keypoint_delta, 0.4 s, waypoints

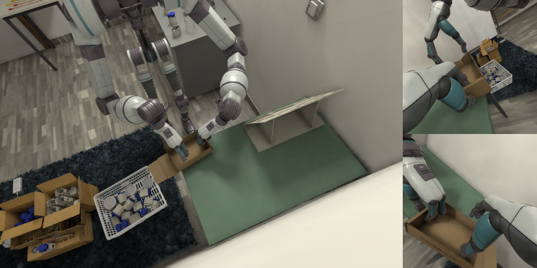R -200 946 413, 3 100 -3, 59 -4 -80, 88, tips 21 13 154, 30 117 154, 6 125 152. L -66 1026 487, -11 99 -7, 84 13 53, 3, tips 22 -49 151, 30 -72 154, 6 -73 153. Base. Camera 1820, -8 89 45, 100 9 0

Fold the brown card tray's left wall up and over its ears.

R494498498502501492504498506t500494499i501494501m500490502 L505501498497499499504501504t503473488i500520491m500507497 B500500501
